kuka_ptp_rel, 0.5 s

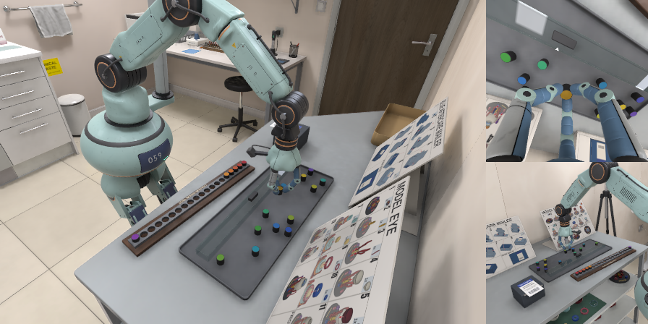R joints -4 43 84 0 47 -79, 569 43 82, 0 0 -100, 11 99 0, 14, tips 0 -16 146, 12 7 146, -14 8 146. Torso joints 300. Base. Camera 798 -527 604, -44 69 -58, 84 55 2

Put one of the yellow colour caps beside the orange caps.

PTP_REL {A1 -0.32, A2 -12.59, A3 25.91, A4 -0.16, A5 -13.32, A6 0.50}
GRIP(0.1)
